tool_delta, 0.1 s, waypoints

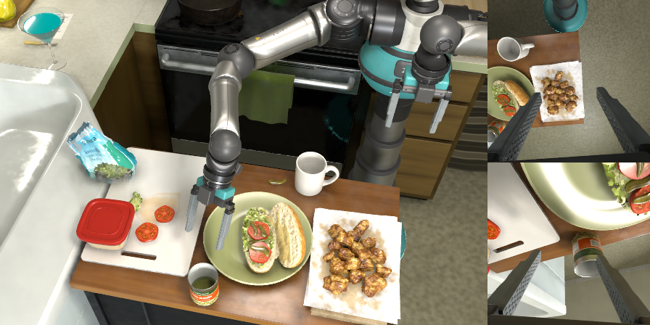R -94 1074 689, -22 88 -43, 80 -9 -60, 80. L 350 834 811, 0 100 0, 98 0 -20, 80. Camera 2106, 0 76 65, 100 0 0

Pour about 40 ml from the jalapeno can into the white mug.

R492517507502495494500 L500500500500500500500
